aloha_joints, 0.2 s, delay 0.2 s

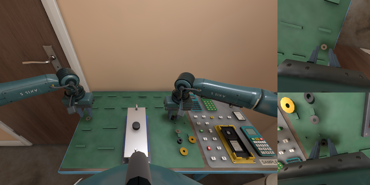R joints 71 40 -86 98 -105 83 -122, 458 -169 19, 0 1 -100, 0 100 1, 26. L joints 77 53 -90 102 -100 81 -130, 455 248 42, 0 0 -100, 0 100 0, 32. Torso joints 371. Base. Head 0 43. Camera 112 0 502, 73 0 -68, 0 -100 0
[1.343, 0.919, -1.569, 1.778, -1.744, 1.419, -2.272, 0.29, 1.246, 0.702, -1.507, 1.715, -1.831, 1.457, -2.125, 0.24, 0.371, 0.000, 0.000, 0.000, -0.001, 0.751]

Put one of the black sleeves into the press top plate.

[1.343, 0.919, -1.569, 1.778, -1.744, 1.419, -2.272, 0.29, 1.252, 0.701, -1.504, 1.718, -1.826, 1.464, -2.122, 0.11, 0.371, 0.000, 0.000, 0.000, -0.002, 0.751]
